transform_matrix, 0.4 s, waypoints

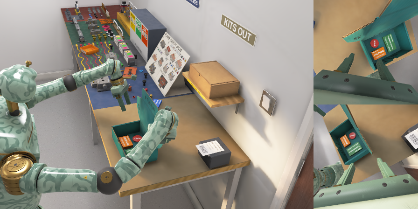R 655 -189 1048, 12 50 -86, 94 -34 -7, 66. L 622 149 1015, 22 -29 -93, -60 -79 11, 66. Base. Camera 217 -1104 1907, 35 75 -56, 92 -39 4
right matrix: 0.326 0.938 0.115 0.655 0.796 -0.338 0.501 -0.189 0.510 -0.071 -0.857 1.048; gripper: 0.066
left matrix: 0.769 -0.601 0.218 0.622 -0.536 -0.792 -0.292 0.149 0.348 0.108 -0.931 1.015; gripper: 0.066
base: 0.000 0.000 0.000

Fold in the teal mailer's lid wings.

right matrix: 0.204 0.970 0.134 0.675 0.796 -0.243 0.554 -0.159 0.570 -0.006 -0.822 1.024
left matrix: 0.475 -0.865 0.162 0.643 -0.743 -0.493 -0.453 0.192 0.472 0.095 -0.877 1.038
